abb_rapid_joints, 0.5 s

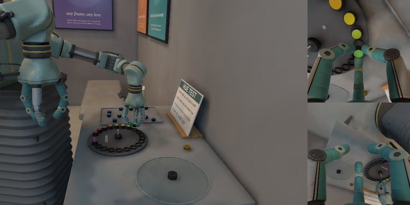R joints 96 67 -73 127 -125 134 85, 361 -322 254, 0 0 -100, -30 95 0, 39, tips 0 -28 147, 24 14 147, -24 14 147. L joints 70 27 -77 92 -146 116 113, 519 122 50, 0 0 -100, 1 100 0, 16, tips 0 15 146, 14 -8 146, -14 -8 146. Torso joints 257. Base. Camera 676 -838 491, -7 94 -33, 99 9 5
T_ROB_R: MoveAbsJ [95.8,67.0,-73.4,126.7,-124.5,134.5,84.8], vmax, fine, tool0;
T_ROB_R: g_MoveTo 39.4;
T_ROB_R: Set_thumb [0.0,-27.8,146.5];
T_ROB_R: Set_index [24.0,13.7,146.7];
T_ROB_R: Set_middle [-24.0,13.8,146.7];
T_ROB_L: MoveAbsJ [70.4,27.1,-76.7,92.4,-145.9,115.7,113.4], vmax, fine, tool0;
T_ROB_L: g_MoveTo 15.6;
T_ROB_L: Set_thumb [0.0,15.0,145.9];
T_ROB_L: Set_index [13.8,-7.7,145.7];
T_ROB_L: Set_middle [-14.2,-8.4,145.5];
Set_torso [256.8];
Set_base [0.0,0.0,0.0];

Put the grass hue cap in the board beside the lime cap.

T_ROB_R: g_MoveTo 39.6;
T_ROB_R: Set_index [24.3,13.9,146.8];
T_ROB_R: Set_middle [-24.3,13.9,146.8];
T_ROB_L: MoveAbsJ [69.7,26.9,-76.8,92.1,-146.4,115.2,113.9], vmax, fine, tool0;
T_ROB_L: g_MoveTo 0.7;
T_ROB_L: Set_thumb [0.0,5.5,141.2];
T_ROB_L: Set_index [1.7,-0.9,139.0];
T_ROB_L: Set_middle [-2.4,-1.1,138.6];
